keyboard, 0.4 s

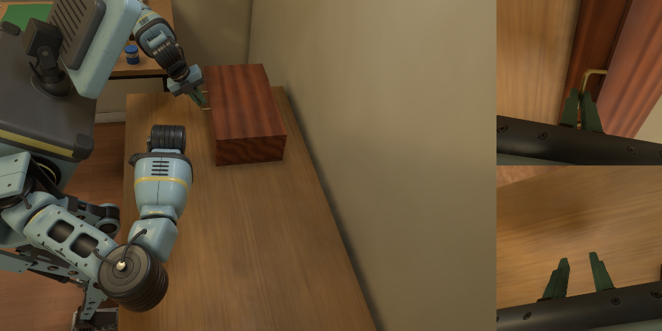R -132 819 609, 0 100 0, -17 0 98, 32. L -100 842 1035, 47 88 7, 87 -47 16, 7. Base. Camera 959, 5 74 67, 100 -7 0

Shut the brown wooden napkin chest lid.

L> z12
